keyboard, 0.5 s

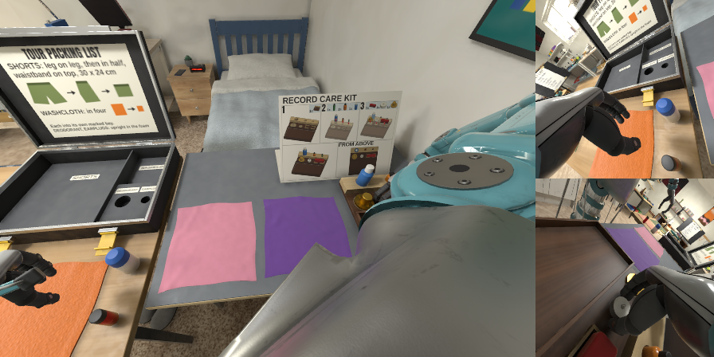R 408 533 378, 1 100 0, -97 1 -25, 47, tips 15 16 124, 21 79 125, 5 78 126. L -401 394 88, 1 100 0, 72 0 -70, 40, tips 15 -19 124, 21 -74 125, 4 -74 125. Base. Head -46 49. Camera 560, 0 75 66, 100 0 0

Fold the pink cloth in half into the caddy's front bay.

R> a34 r73 s8 e11 z17 thumb 1 -9 0 index 0 10 0 middle -1 8 0 L> x1
